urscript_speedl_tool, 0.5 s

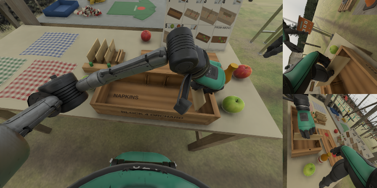R 401 197 223, 0 100 1, -62 -1 78, 96, tips 15 -12 123, 21 106 124, 4 106 125, -13 107 122, -28 104 102. L 196 304 225, 12 91 40, -98 4 19, 0, tips 16 -40 124, 25 -54 125, 5 -53 125, -10 -43 56, -22 -42 50. Base. Head 3 49. Camera 452, -1 83 55, 100 1 0

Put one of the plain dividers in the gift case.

speedl(in_tool([0.000, 0.000, 0.000, 0.00, 0.00, 0.00]), a=5) # right
rq_move(0) # right
set_thumb([0.000, 0.000, 0.000]) # right
set_index([0.000, 0.000, 0.000]) # right
set_middle([0.000, 0.000, 0.000]) # right
set_ring([0.000, 0.000, 0.000]) # right
set_little([0.000, 0.000, 0.000]) # right
speedl(in_tool([0.009, 0.001, 0.018, 0.00, 0.00, 0.00]), a=5) # left
rq_move(255) # left
set_thumb([-0.003, 0.000, 0.000]) # left
set_index([-0.001, 0.002, -0.001]) # left
set_middle([0.000, 0.000, 0.000]) # left
set_ring([0.000, 0.000, 0.000]) # left
set_little([0.000, 0.000, 0.000]) # left
set_base([0.000, 0.000, 0.000])
set_head([0.00, 0.00])
